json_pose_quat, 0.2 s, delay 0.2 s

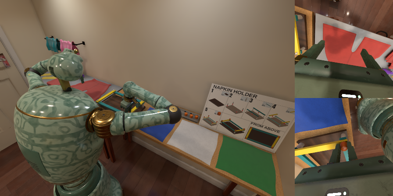R 381 -171 92, 2 18 -98, -100 6 -1, 21. L 432 355 190, 0 0 -100, 0 100 0, 110. Base. Camera -167 -610 687, 73 39 -57, 47 -88 0
{"right": {"position": [0.381, -0.171, 0.092], "rotation": [0.067, -0.682, 0.726, 0.059], "gripper": 0.021}, "left": {"position": [0.432, 0.355, 0.190], "rotation": [0.000, 0.001, -1.000, 0.000], "gripper": 0.110}, "base": [0.000, 0.000, 0.000]}

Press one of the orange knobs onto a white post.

{"right": {"position": [0.381, -0.170, 0.080], "gripper": 0.000}}
